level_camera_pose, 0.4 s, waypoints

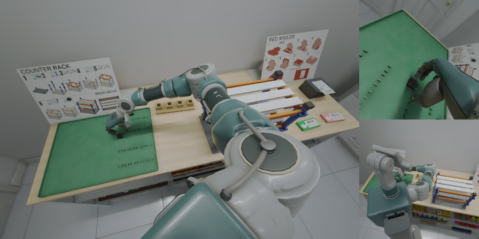R -311 651 348, 0 100 -1, -97 0 -23, 38, tips 15 20 124, 24 73 125, 7 74 125, -10 40 66, -22 39 59. Base. Head -41 57. Camera 1566, 0 84 54, 100 0 0
R422663337500600499403500477038t500500500i500500500m500500500r500500500l500500500 B500500500 E500500

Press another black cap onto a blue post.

R417668337500600499403499477038r500500499l500500499 E501500
